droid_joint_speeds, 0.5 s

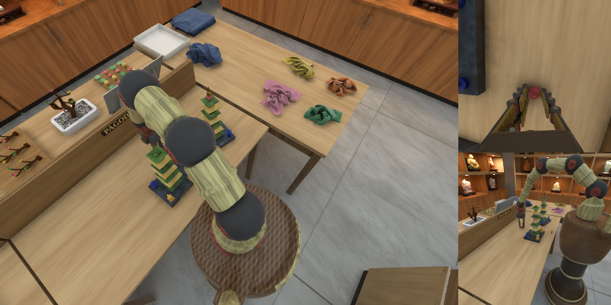R joints 22 51 30 69 0 31 -109, 626 -245 804, -1 1 -100, 100 -6 -2, 28. Torso joints 358. Base. Camera 9 128 1832, 21 -45 -87, -90 -43 0

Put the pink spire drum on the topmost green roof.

[0.00, -0.10, -0.03, 0.11, 0.00, 0.02, 0.00, 0.86, 0.000, 0.000, 0.000, 0.000]
